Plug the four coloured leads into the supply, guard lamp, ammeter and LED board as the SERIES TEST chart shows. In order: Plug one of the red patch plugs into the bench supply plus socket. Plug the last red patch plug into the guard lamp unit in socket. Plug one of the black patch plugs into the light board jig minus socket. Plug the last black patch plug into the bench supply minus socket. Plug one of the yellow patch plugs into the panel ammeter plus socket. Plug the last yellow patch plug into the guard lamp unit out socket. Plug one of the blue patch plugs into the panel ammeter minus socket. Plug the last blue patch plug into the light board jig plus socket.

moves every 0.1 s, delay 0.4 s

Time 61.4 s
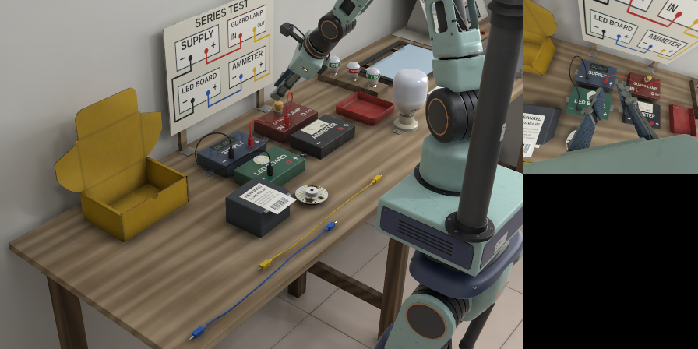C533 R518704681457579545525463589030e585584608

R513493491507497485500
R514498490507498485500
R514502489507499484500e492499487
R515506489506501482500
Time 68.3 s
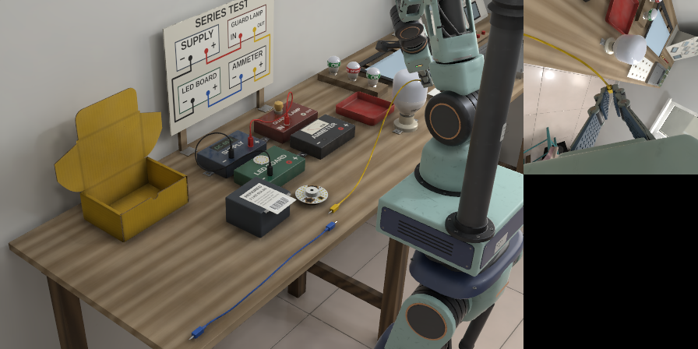C533 R612703693535576554497443582011e582582599

R476499520505508517500
R474503515505507517500
R472508511505507517500
R470513508504508517500
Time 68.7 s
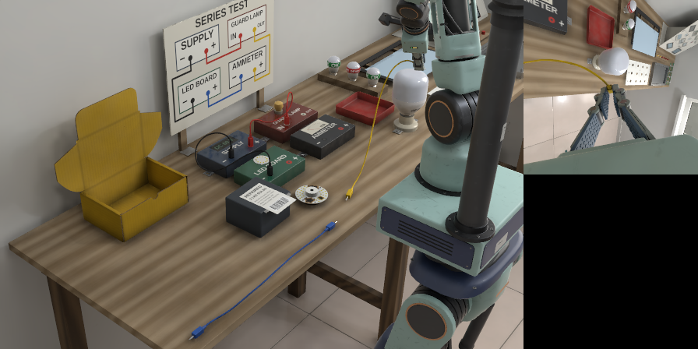C533 R608698707523579557522439576011e587582603

R471516507502508517500
R472519505502509517500
R473521503501509517500
R473523503500509517500
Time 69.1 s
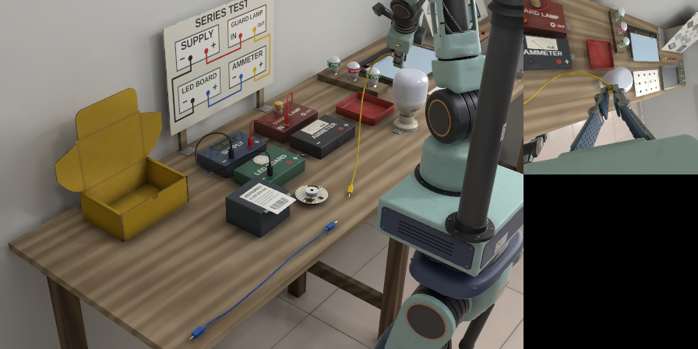C533 R596700713510579561546442567011e587584607

R474525503500509517500
R475528502499509517500
R475529502498510516500
R476531502497510516500
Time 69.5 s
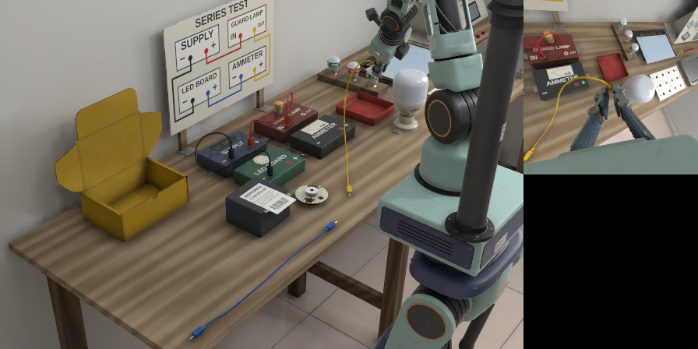C533 R583709715498578562568456558011e583588613

R477534501497510516500
R480535501497510515500
R483535501497509513500
R488530500497505509500
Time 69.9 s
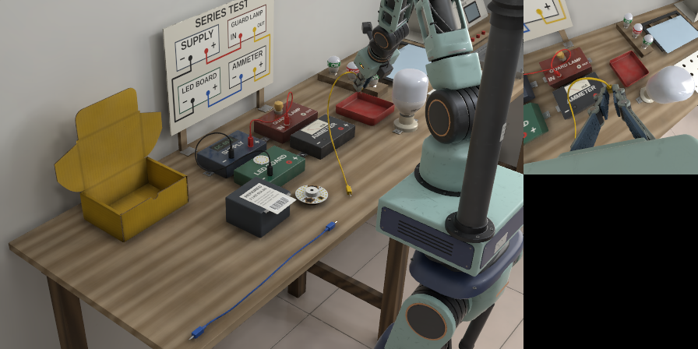C533 R572722717488578562585476547011e581594622

R494523500498503505500
R498513500
R500506500500500501500
R500502500
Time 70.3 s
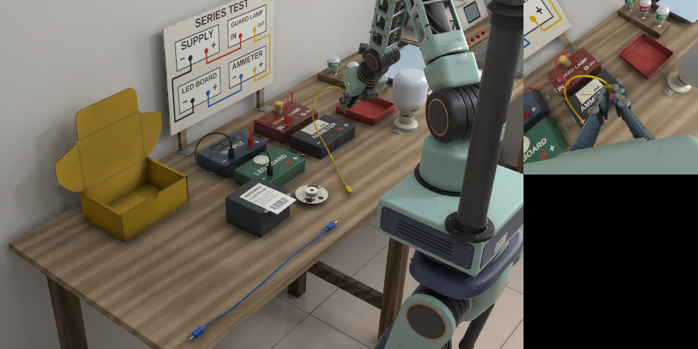C533 R564737717480577560594497535011e579604633

hold
hold
R500503499
R501506499
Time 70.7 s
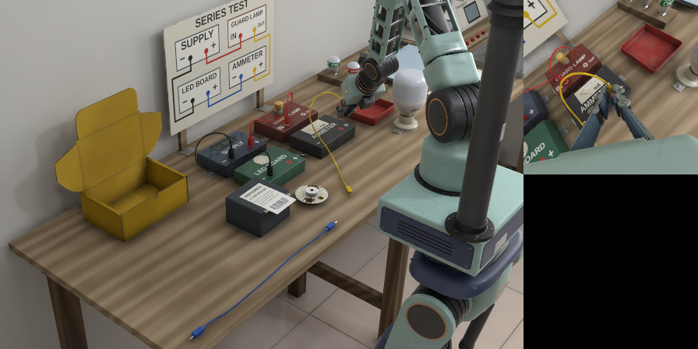C533 R563742718478577560594500534011e579609637

R500508500
R500509500
R500510500
R500509500
R500506500
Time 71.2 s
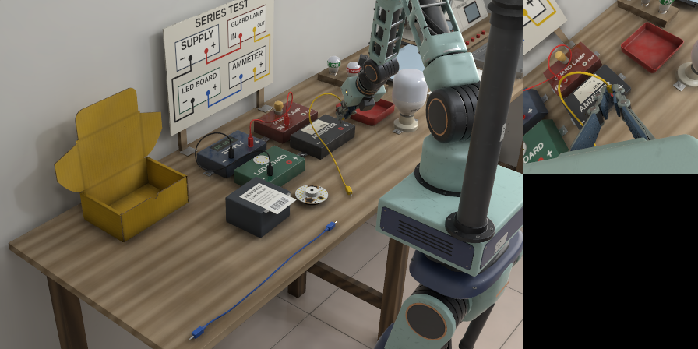C533 R563744717478577560594500534011e579610638

R500504499
R500503499
hold
hold
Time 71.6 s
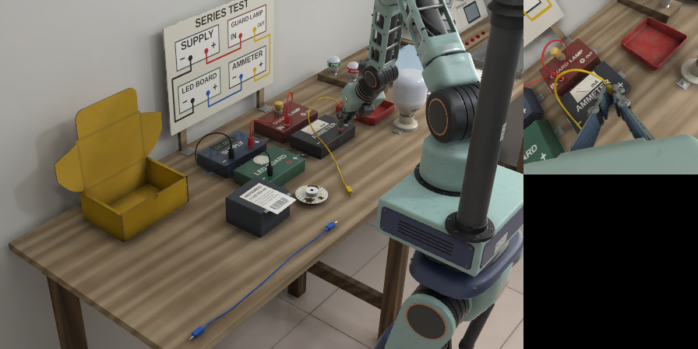C533 R563748717478577560594500534011e578613640

R500505500
R500508500
R500508500
R500509500
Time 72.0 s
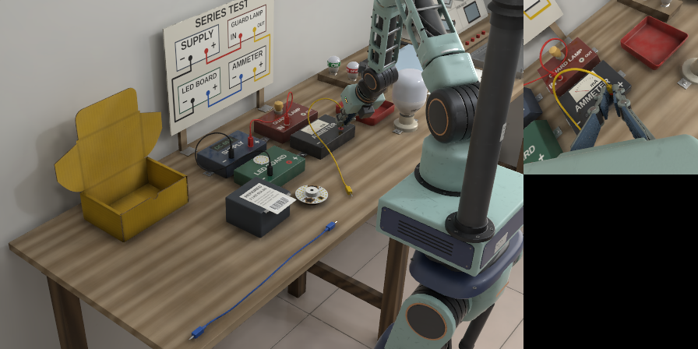C533 R563749717478577560594500534011e577614641

R500512500
R500512500
R500512500
R500513500
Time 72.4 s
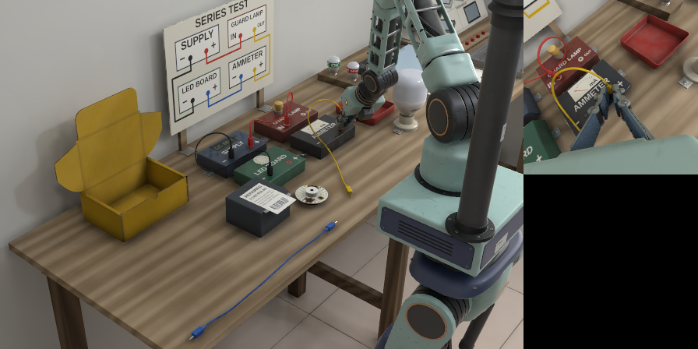C533 R563750717478576561594500534011e577615642

hold
hold
R500510500
R500507500
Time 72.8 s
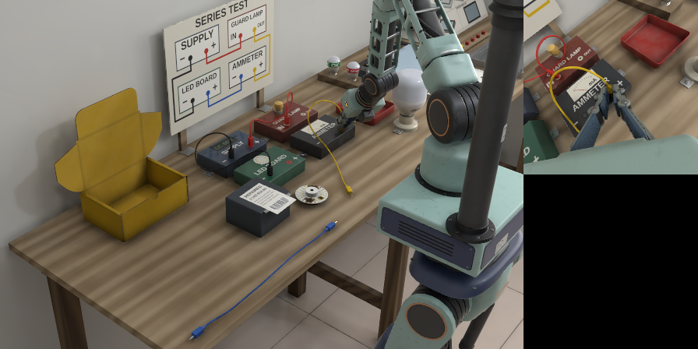C533 R563751717478576562594500534011e576617642

R500504500
R500501500
R500500500
R500499500
hold
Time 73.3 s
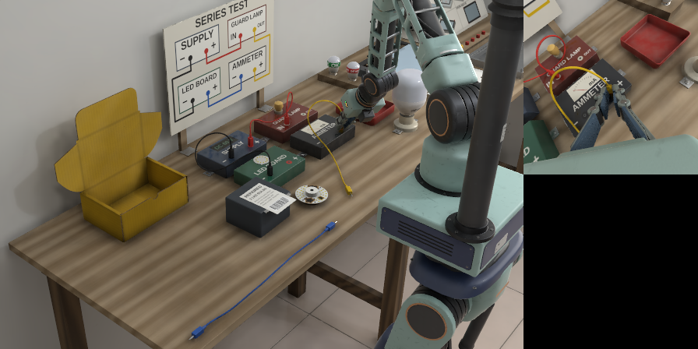C533 R563751717478576561594500534011e576616642

hold
R500499500500500500519
hold
hold
hold
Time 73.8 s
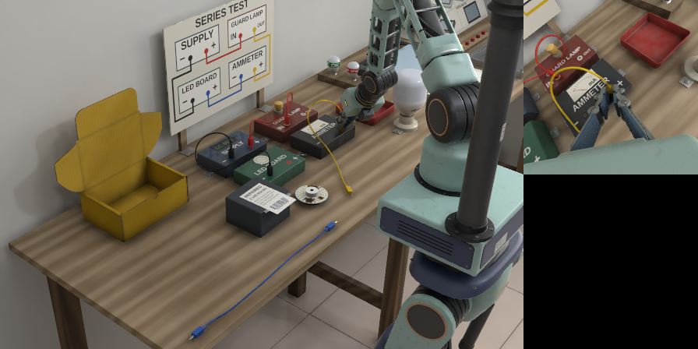C533 R563751717478577560594500534011e577616642

hold
hold
R501496498
R502490495
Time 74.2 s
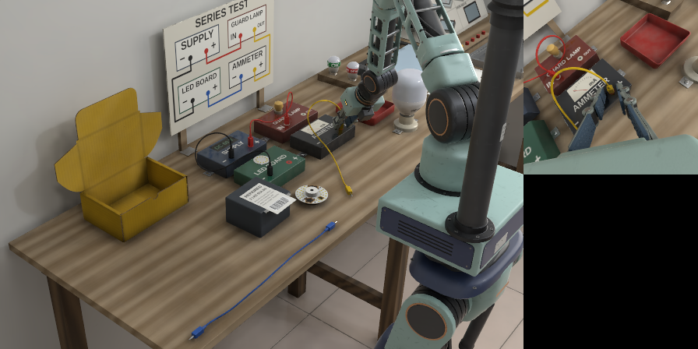C533 R563751717478577560594500534030e577615642

R503483490500501498500
R503477485501503494500
R502478481502505489500
R500484479501506485500
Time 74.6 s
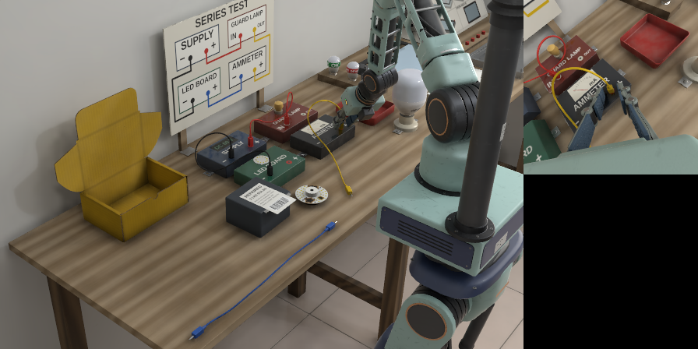C533 R563749717478577560594500534030e577615641

R499489480500507483500
R500492480499507482500
R499493479497506482500
R497494479495505482500
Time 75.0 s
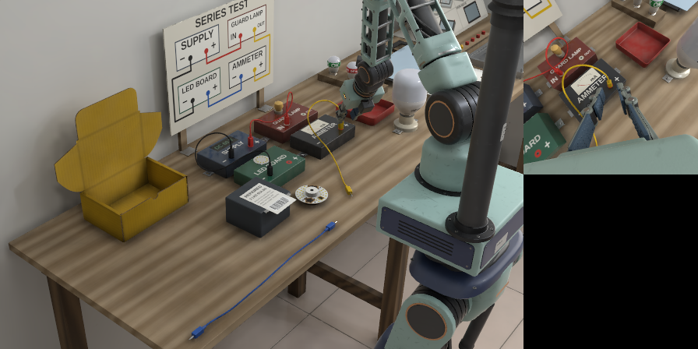C533 R564740709491578562595488529030e569607631

R497495480494505483500
R497497480492505483500
R498498481491505484500
R499498483490504486500
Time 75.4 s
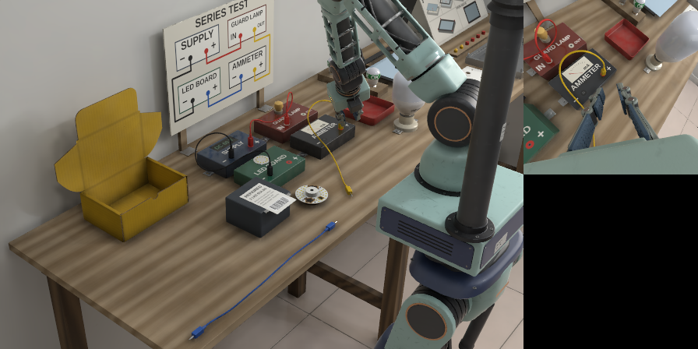C533 R564737700516579559591466522030e543609611

R500498485488505487500
R501498487487506489500
R501498489486507491500
R502497490485509493500
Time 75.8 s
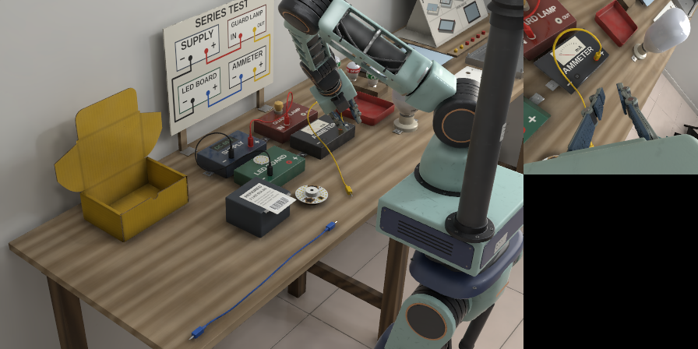C533 R562735692538580547582447522030e526620595

R502497492484509495500
R501497494484509497500
R501498494484508498500
R499500494483507500500
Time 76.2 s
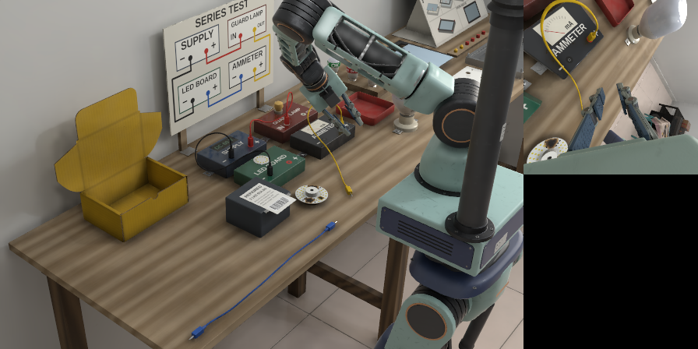C533 R563734686554580526576440526030e523625596

R497501494483507502500
R496501493483506503500
R496503492483505504500
R495505492483506505500
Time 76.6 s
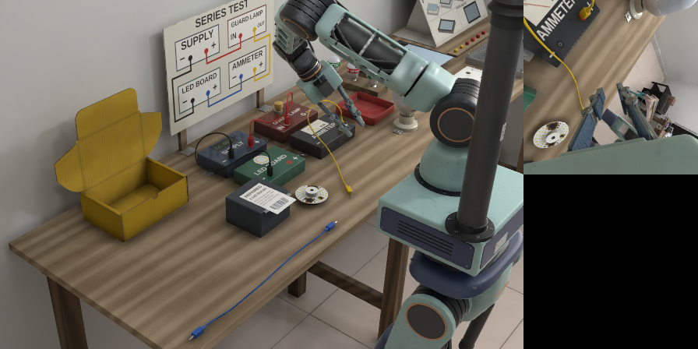C533 R563733683560580499577443530030e527629608

R495506492484507505500
R495506491485507506500
R495507491485508507500
R495509491485509507500
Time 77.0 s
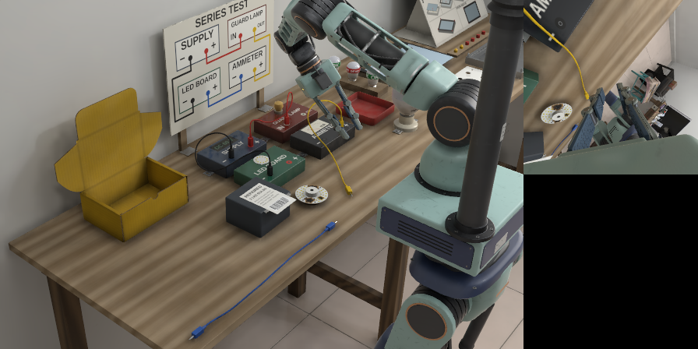C533 R561734680555579473582456537030e533633622

R496512489485509508500
R496514488487509509500
R496517487488509509500
R498521486490509509500
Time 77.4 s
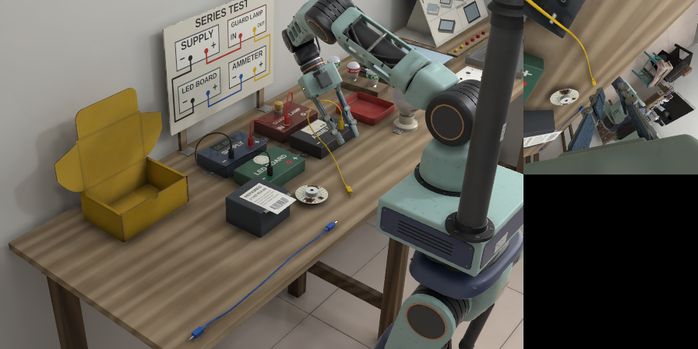C533 R559737676543574449589472535030e541641634

R499523486493507508500
R500521489496505506500
R500516492498503504500
R501509496
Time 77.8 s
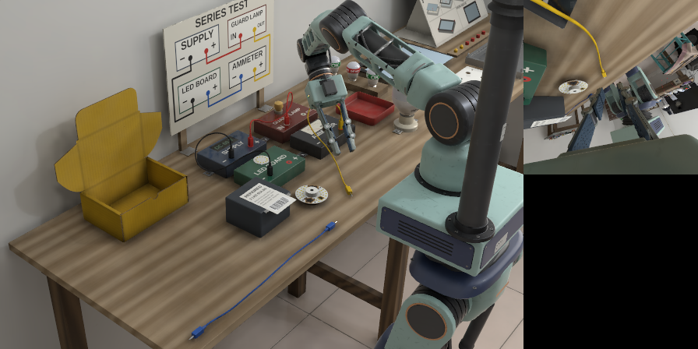C533 R557744670526567430596491527030e550651644

hold
hold
hold
R503504495
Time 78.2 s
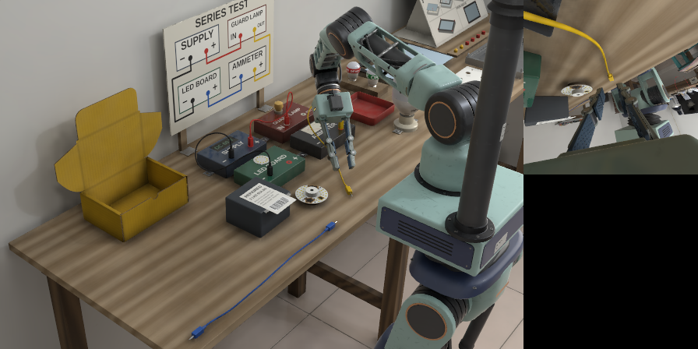C533 R557752666516564425598500520030e555656647

R505509489
R505513486
R505517485500499500500e493501495
R504518488e493506496
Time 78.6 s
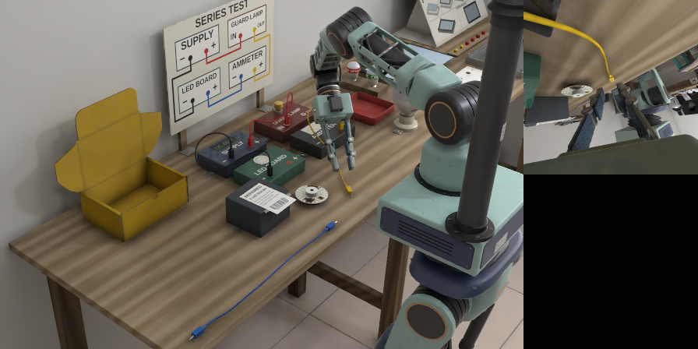C533 R557753666516564425598500521030e554656647

R503517492
R502511496
R501506498
R500503499501500500470
